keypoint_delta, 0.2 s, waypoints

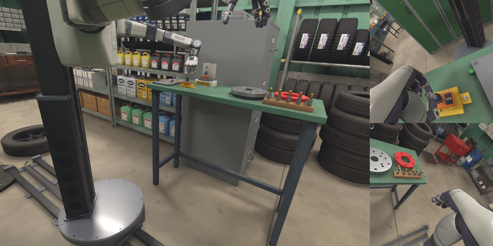R 181 -85 674, 0 100 0, 98 0 22, 96, tips 15 -12 123, 21 106 124, 4 106 125, -13 107 122, -28 104 102. L 31 185 1264, 1 100 0, 27 0 96, 3, tips 18 -34 106, 18 -59 108, 6 -45 62, -10 -43 56, -22 -42 51. Base. Camera 1129, 2 38 93, 100 -5 0

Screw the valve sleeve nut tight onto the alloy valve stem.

R500500500 L499500499507500491492500510t500496498i501507496m500501501r500500500l501501501
